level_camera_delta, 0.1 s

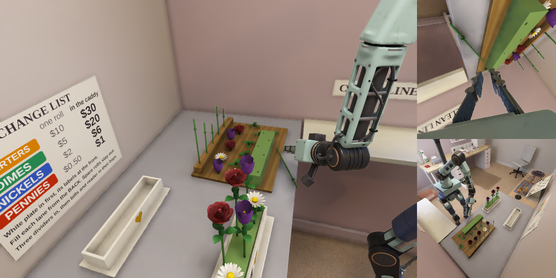R 237 508 685, -15 52 84, -97 -25 -1, 22. Base. Camera 615, -4 54 84, 100 8 0

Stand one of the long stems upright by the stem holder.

R501523500508496487500
